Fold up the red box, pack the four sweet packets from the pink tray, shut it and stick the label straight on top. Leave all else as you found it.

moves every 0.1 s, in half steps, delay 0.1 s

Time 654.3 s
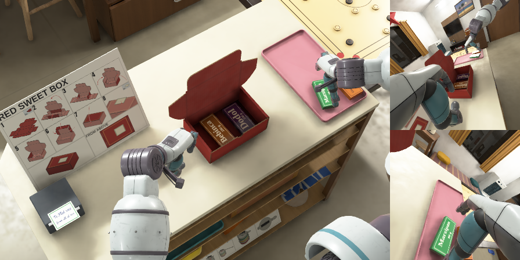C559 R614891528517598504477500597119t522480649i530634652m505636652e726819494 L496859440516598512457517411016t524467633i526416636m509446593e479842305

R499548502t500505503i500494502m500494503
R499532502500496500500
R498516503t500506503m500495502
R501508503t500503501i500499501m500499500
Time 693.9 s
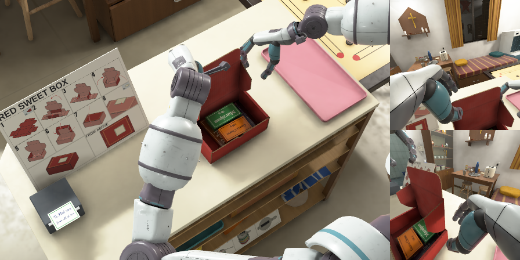C559 R551874530477589460413499549057t521519653i530597655m506597655e692797510 L506829499521592532557515419042t521474653i530411654m506412654e478836366

R464556475527474489500 L591488562486494527500t500499500i500501500m500499500
R463560472527476489500 L589490561487496530500t500496500i500502500m500501500e538462621
R467550477523478491500 L576492552489496524500t500502501i500498501m500498501e535462601
R475536483517484492500 L556494539492498519500
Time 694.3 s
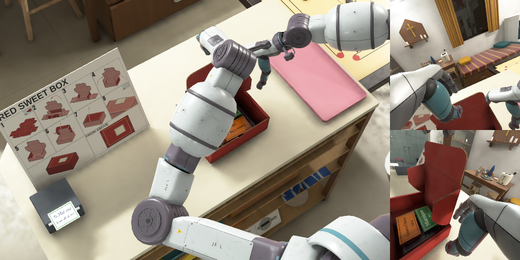C559 R545886525490596474405499532066t521515653i530601655m506601655e680798511 L523827511502597524556518419037t522470653i530414654m506413654e485830389

R486522488511492495500 L531498522496498509500m500499500
R493506493506496499500 Lt500501500i500499500
L501498498500500500500
hold
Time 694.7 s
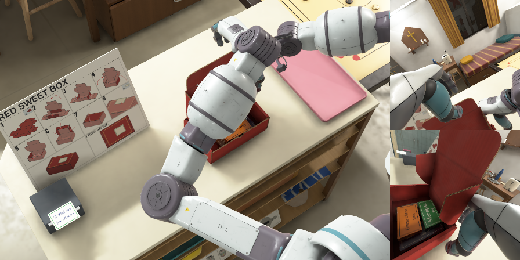C559 R542890524494598480403500526066t521515653i530601655m506601655e677799511 L528826515496598521557519420040t522472653i530412655m506412654e488828395

hold
hold
hold
R499500502
R499502502
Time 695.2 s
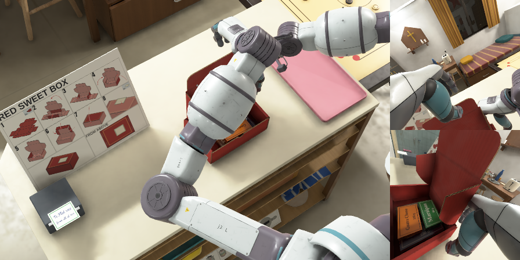C559 R542890524494598480404500526066t521515653i530601655m506601655e677799511 L528826515496598521556519420040t522472653i530412655m506412654e488828395

hold
hold
hold
R500502500t500504500i499498500m500497500 L499504502t500498500i500502500m500502500
R499504497t500507500i499495500m500494500 L499508502499500502500t500494500i500506500m500505500
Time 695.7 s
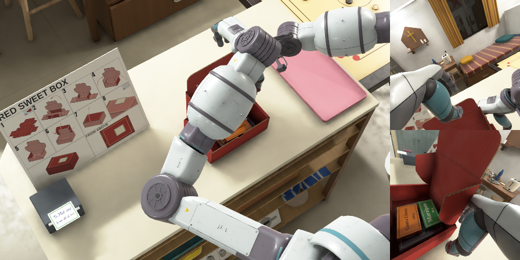C559 R542890524494598480404500526066t521515653i530601655m506601655e677799511 L528826515496598521556519420040t522472653i530412655m506412654e488828395

R499510494500502500500i500495500 L499514502t500491500i500509500m500508500
R499516494t500505500i500495500m500496500e494496501 L501518503499498502500t500490500m500510500
R499518494t500501500i500499500e493500500 L499522502t500496500i500506500m500505500
R499518494t500505499i500496499m500497499 L499522502499500502500t500497500i500504500m500504500
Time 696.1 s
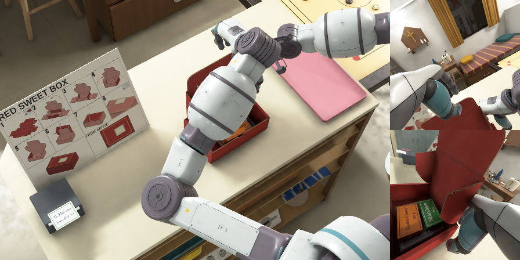C559 R542893523494598480404500527053t522522654i530596655m506595655e676799512 L528829515495598520557519420021t522462653i530421655m506421654e488830395

R499514494t500499500i500499500m500499500 L498520503499500502500m500501500
R501510496t500503500i500497500m500498500 L499522502499498502500t500494498i500504498m500502499
R499504497t500499500i500500501m500501500 L499522502t500498500i500501500m500501500
L499520502499500502500t500497500i500502500m500501500
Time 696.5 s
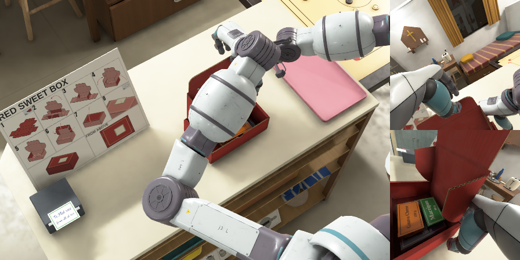C559 R542895522494598479404500527049t522524653i530593654m506593655e676800511 L528834516494598519557519420014t522459652i530426654m506424654e489831394

L499518502499500502500t500495499i500504500m500502500
L499512502t500501500i500499500m500501500
hold
Lt499504501
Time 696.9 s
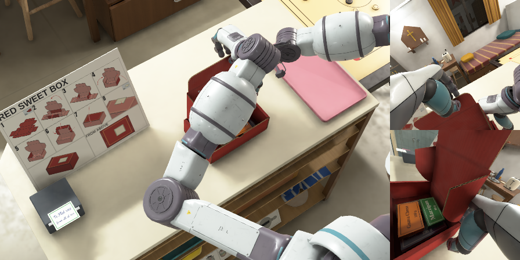C559 R542895522494598479404500527051t521523653i530594655m506594654e675800511 L528837516493598519557519420012t522458653i530426654m506425654e489833394

Lt499500500i500501500m500501500
Lt500496500i500504500m500504500
Lt500495500
Lt500501500i500504500m500504500
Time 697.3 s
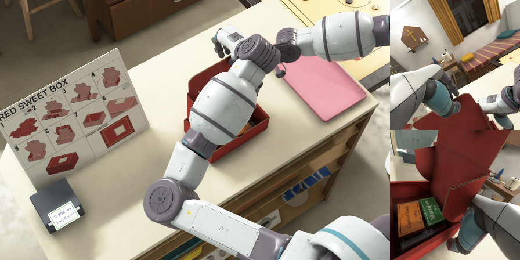C559 R542895522494598479404500527051t521523653i530594655m506594654e676800511 L528837516493598519557519420011t521459653i530427654m506427654e489833394

Lt500502500i500504500m500504500
Li500504500m500504500
Li500505500m500505500
Lt500499500i500503500m500501500
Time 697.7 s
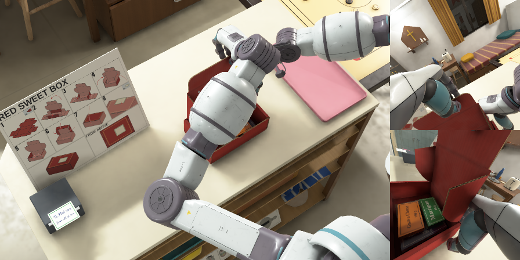C559 R542895522494598479404500527051t521523653i530594655m506594654e676800511 L528837516493598519557519420008t521460653i530432655m506432654e489833394

Lt500494499i500502499
Lt501489498i500504498m500501499
Lt501486496i499506497m500503498
hold
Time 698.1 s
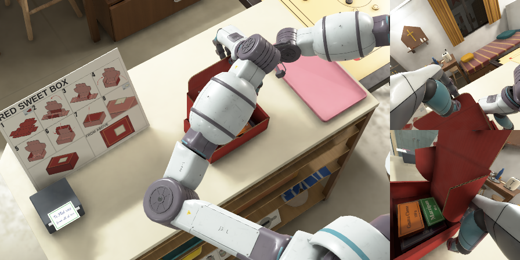C559 R542895522494598479404500527051t521523653i530594655m506594654e675800511 L528837516493598519557519420001t521456653i530435654m506434654e489833394

Lt501490497i500506498m500503499
Li500506498
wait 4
L500498500
hold
hold
L501498498505500503500
L503500495512500508500
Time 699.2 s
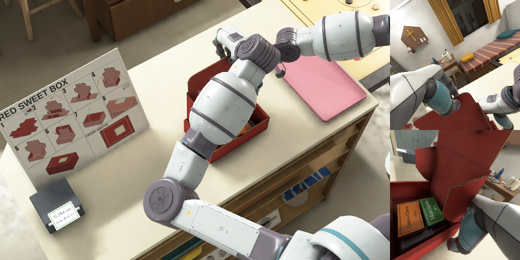C559 R542895522494598479404500527051t521523653i530594655m506594654e675800511 L528837516493598520557520420000t521455653i530435654m506435654e489833393

L508502488520500516500
L511504484527500521500e488518468
L512506482530500523500e489522463
L511510484531500522500e493528461
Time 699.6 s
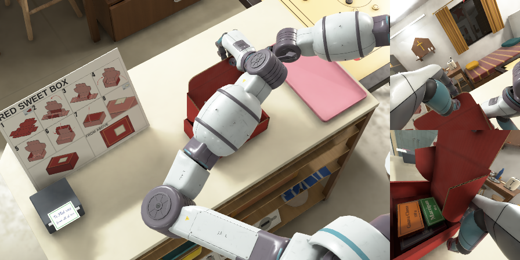C559 R542895522494598479404500527051t521523653i530594655m506594654e676800511 L529837514480591536553541426000t521455653i530435654m506435654e487836388

L512514482531500522500e498534460
L516518480531500522500e500538461
L519522476530500523500e501540460
L519528476530500523500i500508497m500504498e504542459
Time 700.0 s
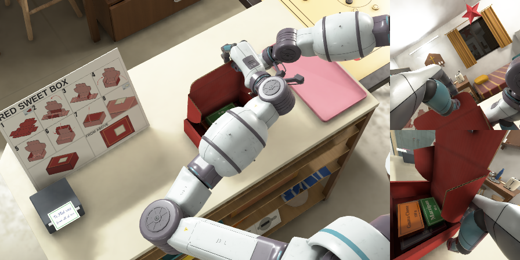C559 R542895522494598480404500527051t521523653i530594655m506594654e675800511 L532838510467577555545563437000t521453652i530433654m506433654e487843380

L516530480530500523500e506542460
L515534481530500523500e509542462
L514536483530500523500t501494498i499510496m501506497e511542464
L509538487530500523500t501493498i499509497m501505498e514540466
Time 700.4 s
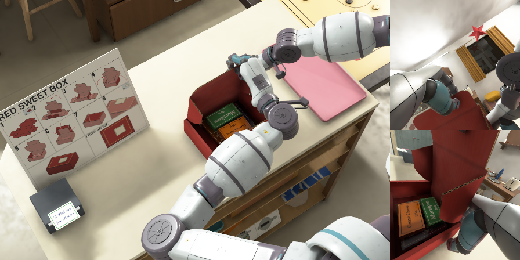C559 R542895522494598480404500527051t521523653i530594655m506594654e675800511 L535840506457557570533582453000t521451651i530431655m505432655e488850373

L503546495531500522500e515540471
L497552505531500522500e516536477
L493556510530500523500e517534485
L490554515530500523500e520530492
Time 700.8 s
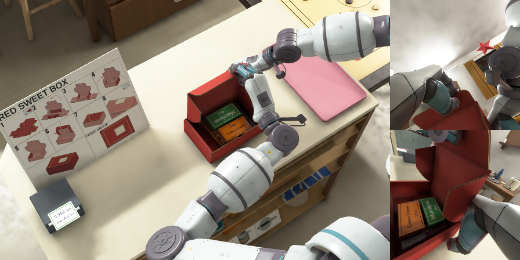C559 R542895522494598479404500527051t521523653i530594655m506594654e675800511 L535846505450533580520594473000t521449651i530431655m506431655e491857368

L486558520530500523500e522528503
L483556525530500523500e524522511
L486550524525500520500e522518518
R499498497506500502500 L488540521519500515500e519512518
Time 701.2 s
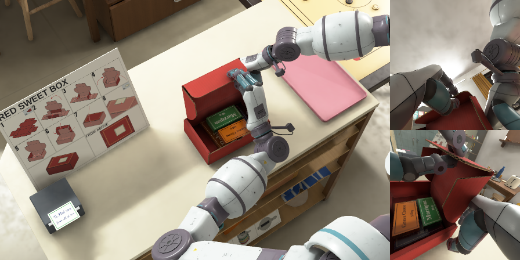C559 R542896523494597477404501528051t521523653i530594655m506594654e676801511 L533854509447508584504600494000t521451652i529432655m506432655e495862369

L493526514510500507500
Lt502494498i500506498m500504498
L499498502497500498500t501497499i500502499m500501499
L502492497492498494500t500499500i500499500m500499500
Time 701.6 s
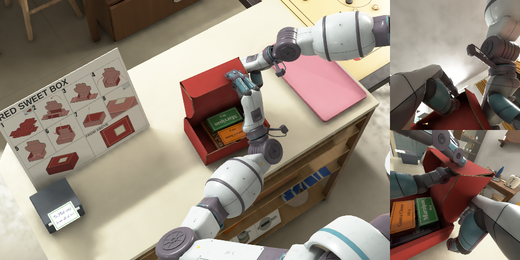C559 R542896523494597477404500528051t521523653i530594655m506594654e676801511 L532856510447502585501600498000t520453652i530433655m506432655e496863370

L506482492484498489500t500500499
L510474485479498485500t500501500i500499500m500499500
L514468480477500484500i500499500m500499500
L515468479476500481500t500503500i500497500m500497500e484486489
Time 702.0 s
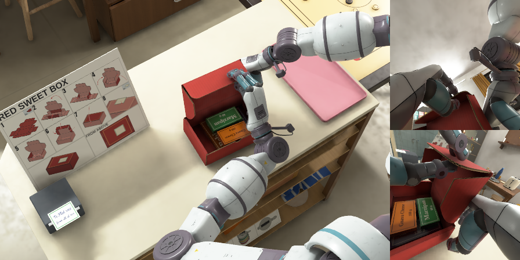C559 R542895522493598479404500528051t521523653i530594655m506594654e676800511 L535852507447518583510598486004t520453652i530430655m506430655e494862367

L517468475475500480500t500507501i500491500m500491500e483484493
L520466470473500479500t501512501i500487499m500487499e486486495
L527468465469500478500t501514501i500488499m500488499e491490499
L527468465469500478500t501514501i500490500m500490500e493488507
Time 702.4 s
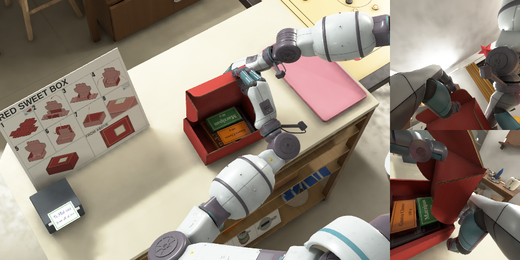C559 R542895522494598480404500528051t521523653i530594655m506594654e676800511 L539846501451541577524591467027t521465653i530418654m506417654e491859366

L527470465469500478500t500513500i500491500m500491500e495486514
L520472470469500478500i500493500e497484522
L511468484467500477500t500504500i500496500m500496500e497478532
L500466500467500477500e497472544
